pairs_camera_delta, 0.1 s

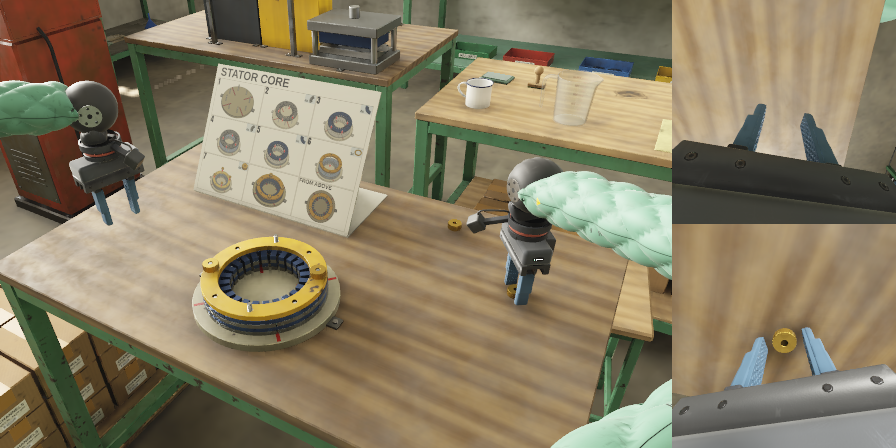R 318 113 997, 3 83 56, -7 -56 83, 44. L -405 -22 1063, 4 83 56, -71 41 -57, 44. Base. Camera 677, -3 -83 -56

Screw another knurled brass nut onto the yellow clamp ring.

R: position x=+0 y=+2 z=+2 | L: position x=+0 y=+0 z=+0 | base forward=+0 left=+0 turn_left=+0.0
